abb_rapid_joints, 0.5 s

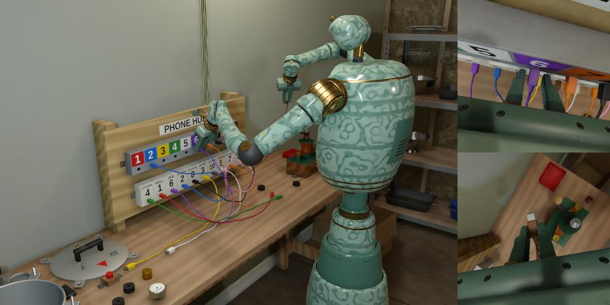R joints 121 38 -118 105 -126 98 -102, 508 -246 386, 31 -29 -91, -69 -72 0, 14. L joints 39 41 -26 100 70 -103 59, 563 328 269, 53 1 -85, 1 -100 -1, 26. Torso joints 448. Base. Camera -656 1543 818, 62 -72 -32, -76 -65 -2
T_ROB_R: MoveAbsJ [120.7,38.0,-118.1,105.1,-125.7,98.4,-101.9], vmax, fine, tool0;
T_ROB_R: g_MoveTo 14.3;
T_ROB_L: MoveAbsJ [39.2,40.9,-26.3,100.0,70.0,-103.0,59.0], vmax, fine, tool0;
T_ROB_L: g_MoveTo 26.4;
Set_torso [448.2];
Set_base [0.0,0.0,0.0];

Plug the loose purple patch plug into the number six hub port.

T_ROB_R: MoveAbsJ [120.8,38.1,-118.1,105.2,-125.7,98.4,-101.9], vmax, fine, tool0;
T_ROB_R: g_MoveTo 0.2;
T_ROB_L: MoveAbsJ [39.0,41.9,-26.0,102.3,71.7,-104.9,60.9], vmax, fine, tool0;
T_ROB_L: g_MoveTo 26.3;
Set_base [-0.2,0.0,0.0];
